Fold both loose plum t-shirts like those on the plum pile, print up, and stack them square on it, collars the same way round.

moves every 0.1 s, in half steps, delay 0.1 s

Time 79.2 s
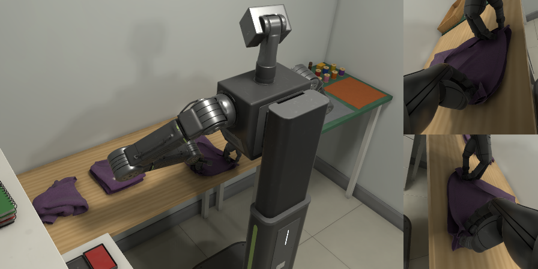C536 R545795600500600500401500510015t513524605i518551606m504551605r489551602l476553592e635740631 L509795583500600500476500403002t512458600i518444606m504443605r489448602l477447592e449729514

Rt499498500i500502500m500505500r500503500l500502500 Lt500509502i498491500m500495501r500498500l500498500
L500502500t500499500i500498499m500496500
R500502500t500499500m500504501 L500500500t501485496i501512498m499504499
Lt500500499i501504499m499504499
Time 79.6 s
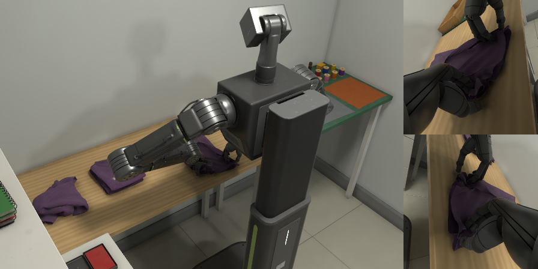C536 R545795600500600500401500510018t512523605i518553605m504555605r489554602l476555592e635740631 L510795583500600500476500403028t513475605i516433606m504437606r489446602l477445592e449729513

Rt500502500m500503501r500499500l501499500 Lt500504501i501509500m499505500
R502500499t501509498i499496499m500499500r500496500l501496500 L501502497t499509502i500505500m500505500
Rt502516495i499493498m500497499 Lm500505500
Rt502516495i499492498m500496499r500496500l500496500 L501500497t500494498i500504499m500502499r500501500l500502500
